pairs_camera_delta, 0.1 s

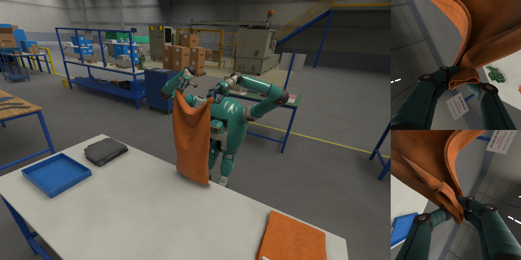R -95 -219 1103, -26 75 -61, 30 -54 -79, 0, tips 0 -4 141, 12 6 145, -12 5 145. L 83 -164 1006, -67 62 -41, 48 79 39, 0, tips 0 8 145, 12 -2 145, -12 -3 148. Base. Camera 909, 5 -89 -45

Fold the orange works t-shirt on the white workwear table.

R: position x=+11 y=-3 z=+20 rotation rx=+0.1 ry=+0.0 rz=+0.0 thumb thumb_x=+0 thumb_y=+20 thumb_z=-12 index index_x=+0 index_y=-19 index_z=-10 middle middle_x=+0 middle_y=-18 middle_z=-10 | L: position x=+12 y=-3 z=+21 rotation rx=+0.1 ry=+0.0 rz=+0.0 thumb thumb_x=+0 thumb_y=-30 thumb_z=-19 index index_x=+0 index_y=+21 index_z=-12 middle middle_x=+0 middle_y=+26 middle_z=-15 | base forward=+0 left=+0 turn_left=+0.0
